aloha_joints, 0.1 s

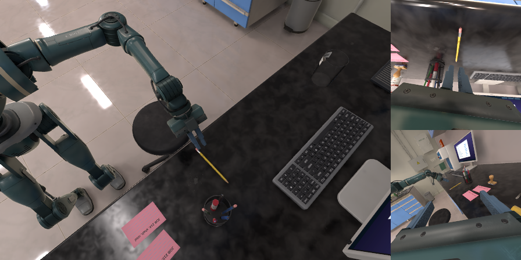R joints 20 40 -17 131 -93 49 -13, 410 -64 235, 36 92 -14, 90 -38 -19, 110. L joints 27 85 -30 93 -99 48 -1, 513 526 110, 63 -1 -78, 12 99 9, 12. Torso joints 361. Camera 731 342 776, -36 27 -89, 65 76 -3
[0.464, 1.478, -0.524, 1.621, -1.728, 0.841, -0.025, 0.11, 0.355, 0.703, -0.292, 2.278, -1.621, 0.849, -0.231, 1.00, 0.361]

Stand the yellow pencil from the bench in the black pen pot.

[0.428, 1.437, -0.545, 1.585, -1.766, 0.761, 0.101, 0.11, 0.354, 0.703, -0.291, 2.278, -1.620, 0.849, -0.231, 1.00, 0.361]
